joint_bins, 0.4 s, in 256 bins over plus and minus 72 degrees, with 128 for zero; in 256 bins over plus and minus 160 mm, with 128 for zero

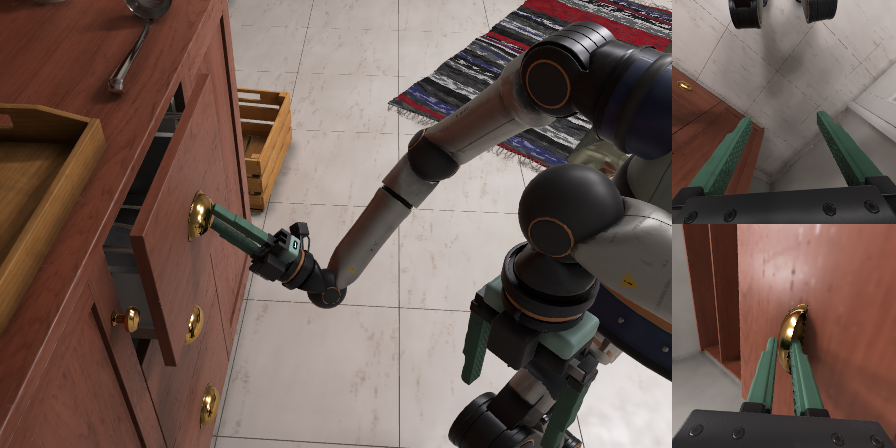R joints -2 41 -25 61 -100 -90 60, 387 -573 89, 53 -55 65, 46 -46 -76, 15. L joints 103 8 -84 85 102 -98 79, 411 -19 245, 0 0 -100, 0 100 0, 80. Torso joints 165. Camera 759 135 773, -49 -56 -67, -75 66 0

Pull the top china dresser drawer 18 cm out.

107 128 128 155 126 116 113 0 128 128 128 128 128 128 128 255 128
